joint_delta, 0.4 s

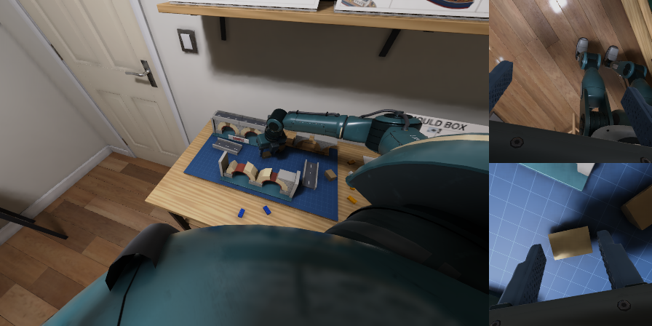R joints 56 56 -76 86 63 -66 44, 512 -355 869, 21 -4 -98, -18 -98 0, 53. L joints 147 75 -121 130 -64 101 -127, 300 301 1193, 0 0 -100, 0 -100 0, 110. Torso joints 486. Base. Head -26 50. Camera 98 -34 1409, 57 -28 -77, -44 -90 0

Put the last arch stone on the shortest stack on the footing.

R486486497475493520494500 B500500500 E500499
